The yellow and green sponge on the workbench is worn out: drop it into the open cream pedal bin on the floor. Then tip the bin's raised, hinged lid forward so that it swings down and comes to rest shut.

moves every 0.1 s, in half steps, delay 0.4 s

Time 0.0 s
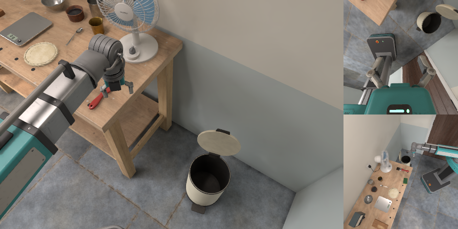C558 R457665376500600500598500520070e446617353

hold
R493500503500498500500
R481500511500494500500
R460500524500484500500
R440500537500476500500
R418500548500470500500
R404500555500464500500
R398500557500462500500
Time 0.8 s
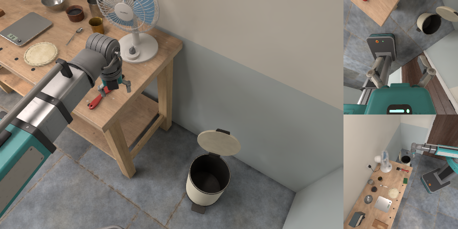C558 R453665378500600500597500526070e442617355

R399500559501462502500
R399500559501462502500
R399500559500462500500
R397500560500462500500
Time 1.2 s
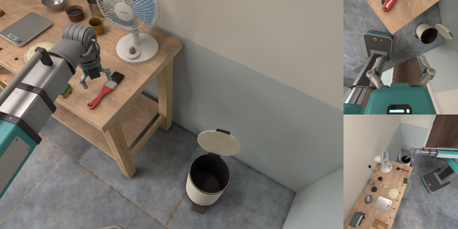C558 R432665390501600500587500550070e426617366

R399500559501462502500
R401500558501462502500
R399500559501462502500
R405500556501464502500
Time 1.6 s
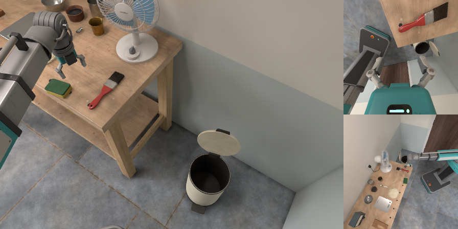C558 R410665403501600500569500573070e407617378

R415500550500468500500
R436500538500476500500
R458500524501484502500
R479500511501492502500
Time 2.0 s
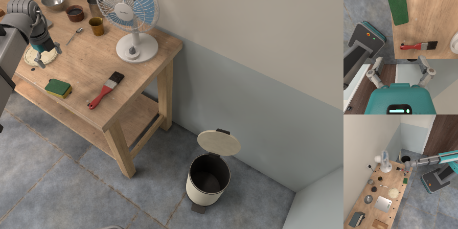C558 R388665416500600500545500589070e388617391

hold
hold
hold
R500504500
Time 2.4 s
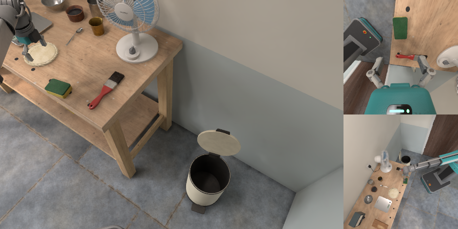C558 R377665422500600500533500595070e379617397

R500512500e501512502
R500524500e501524502
R500536500e501536502
R500548500e501542502
R500556500e501544502
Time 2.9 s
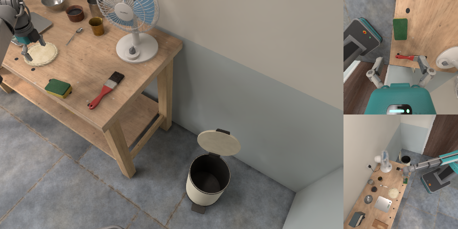C558 R377666422500600500533500595070e379618397

R500556500e501544502
R500554500e501542502
R500556500e501542502
R500554500e501542502
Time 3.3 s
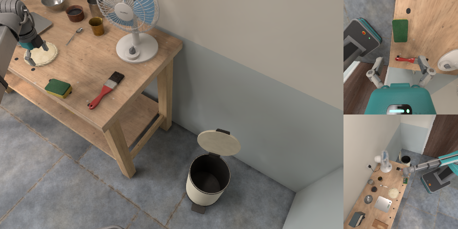C558 R377674422500600500533500595070e379627397

R500556500e501542502
R500556500e500542500
R500556500e500542500
R500554500e500542500
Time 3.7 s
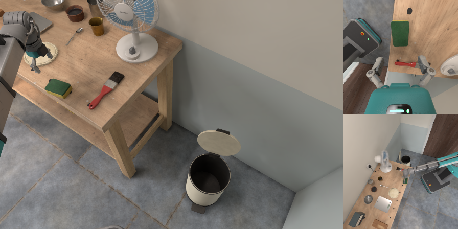C558 R377684422500600500533500595070e379637397

R500556500e500542500
R500556500e500542500
R500550500e500542500
R500540500e500540500
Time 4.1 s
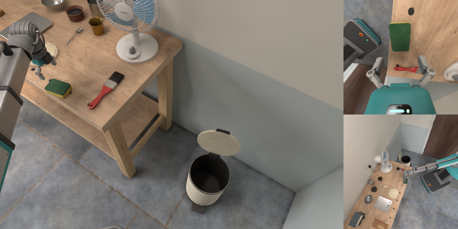C558 R377694422500600500533500595070e379647397

R502522499e500524500
hold
hold
hold
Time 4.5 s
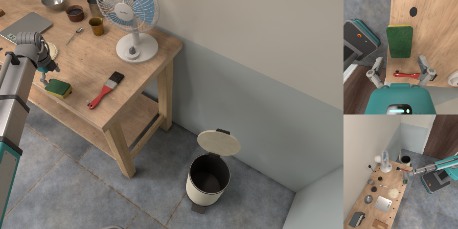C558 R377704422500600500533500595070e379656397

hold
R500504500
R500516500e500518500
R500532500e500532500
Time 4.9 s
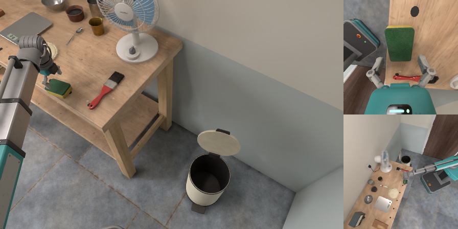C558 R377706422500600500533500595070e379657397

R500544500e500540500
R500544500e500544500
R500536500e500536500
R500520500e500520500
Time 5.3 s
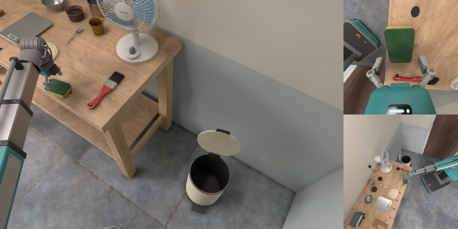C558 R377710422500600500533500595070e379661397

hold
hold
hold
hold
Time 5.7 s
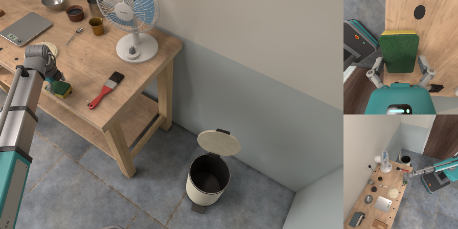C558 R377717422500600500533500595070e379668397

R497500499500500500478
R496500500
hold
hold
hold
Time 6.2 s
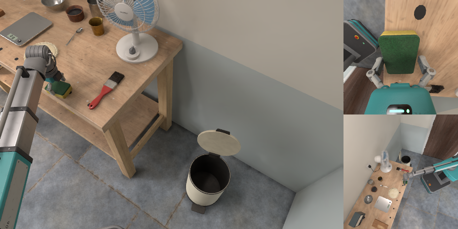C558 R377717422500600500533500595070e379668397

hold
hold
hold
R501494502
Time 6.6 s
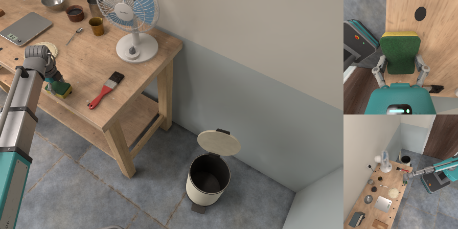C558 R377717422500600500533500595051e379668397

R501482502e501482502
R500466500e500468500
R500456500e500458500
R500454500e500456500
R500464500e500464500
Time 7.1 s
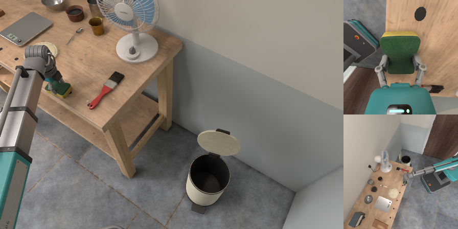C558 R377716422500600500533500595049e379667397

R500480500e500482500
hold
hold
hold
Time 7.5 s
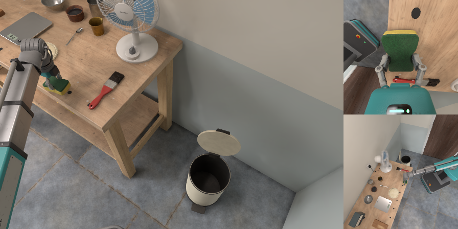C558 R377707423500600500533500595049e379657397

R499500498
hold
R510500498500502500500
R524500494500506500500
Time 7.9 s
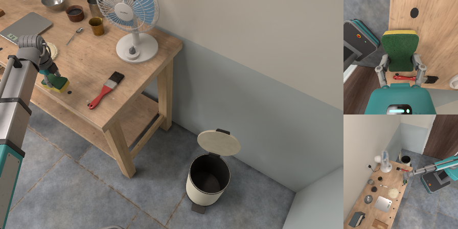C558 R377706423500600500533500595049e379657397

R548500486500512500500
R577500478500518500500
R599500473500524500500
R611500470500526500500
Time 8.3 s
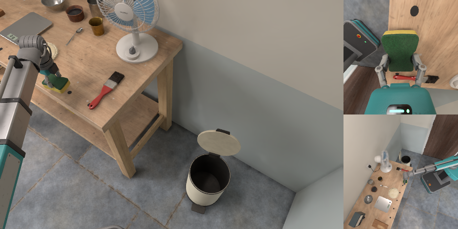C558 R379706422500600500535500594049e381657396

R615500470500528500500
R617500469500528500500
R617500467499528498500
R617500467499528498500
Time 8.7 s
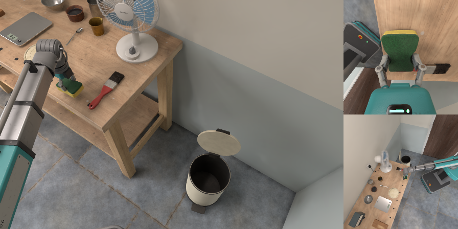C558 R400706416500600500550500587049e399657391

R617500469499528498500
R617500469500530500500
R615500468500528500500
R615500468499528498500
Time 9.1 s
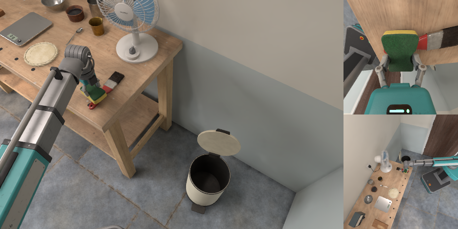C558 R426706409500600500567500574049e421657384

R617500469499528498500
R617500469499528498500
R617500469499528498500
R615500470499528498500
